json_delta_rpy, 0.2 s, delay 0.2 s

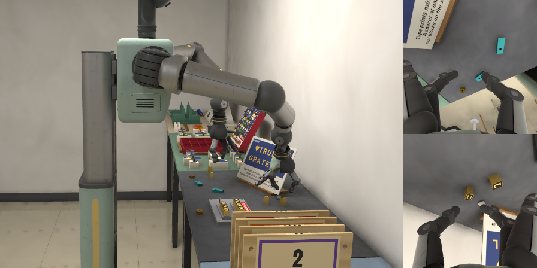R 574 34 70, 18 32 -93, -81 59 4, 38, tips 0 -29 145, 23 101 131, 0 27 147, -23 101 131. L 362 298 127, 3 4 -100, -62 -79 -5, 44, tips 0 32 145, 23 -103 129, 0 -30 147, -23 -102 129. Base. Camera 52 -1687 611, 11 98 -19, 99 -11 2

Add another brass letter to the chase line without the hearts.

{"right": {"position": {"x": 0.3, "y": 1.1, "z": -2.0}, "rotation": {"roll": -6.5, "pitch": 1.4, "yaw": 20.5}, "ring": {"ring_x": 0.0, "ring_y": 0.9, "ring_z": -0.9}}, "left": {"position": {"x": 0.0, "y": 0.7, "z": -0.2}, "grip": 0.36}}
